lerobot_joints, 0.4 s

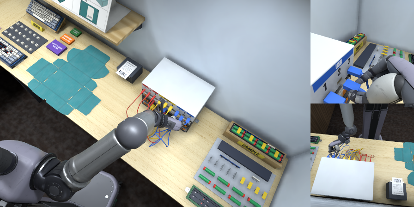R joints 136 34 -6 107 53 52 18, 509 -443 187, 64 -20 -74, -25 -97 4, 5, tips 13 27 104, 13 51 105, 5 38 53, -8 36 47. Torso joints 835. Base. Camera 81 -424 1130, 44 12 -89, 36 -93 5
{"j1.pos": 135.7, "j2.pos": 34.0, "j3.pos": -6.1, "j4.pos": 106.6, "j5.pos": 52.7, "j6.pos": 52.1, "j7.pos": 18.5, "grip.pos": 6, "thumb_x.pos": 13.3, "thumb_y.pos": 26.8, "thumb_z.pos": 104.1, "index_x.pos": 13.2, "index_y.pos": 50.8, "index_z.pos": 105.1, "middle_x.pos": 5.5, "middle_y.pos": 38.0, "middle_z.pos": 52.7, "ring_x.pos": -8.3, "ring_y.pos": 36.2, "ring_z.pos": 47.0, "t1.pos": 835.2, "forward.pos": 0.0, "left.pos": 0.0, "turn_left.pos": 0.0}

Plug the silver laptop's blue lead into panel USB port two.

{"j1.pos": 135.8, "j2.pos": 34.1, "j3.pos": -5.9, "j4.pos": 105.5, "j5.pos": 54.4, "j6.pos": 50.8, "j7.pos": 16.7, "grip.pos": 0, "thumb_x.pos": 13.3, "thumb_y.pos": 34.8, "thumb_z.pos": 102.1, "index_x.pos": 14.1, "index_y.pos": 43.9, "index_z.pos": 102.9, "middle_x.pos": 5.4, "middle_y.pos": 38.0, "middle_z.pos": 52.7, "ring_x.pos": -8.3, "ring_y.pos": 36.3, "ring_z.pos": 46.9, "t1.pos": 835.2, "forward.pos": 0.0, "left.pos": 0.0, "turn_left.pos": 0.0}
